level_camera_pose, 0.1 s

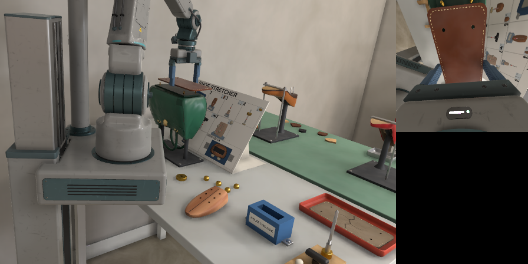R -30 250 1299, 1 100 0, 78 0 63, 99. Base. Camera 555, 3 32 95, 100 -9 0
R492563575501600500578500563099 B500500500

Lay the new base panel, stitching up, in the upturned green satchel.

R493564575501600500578499563089
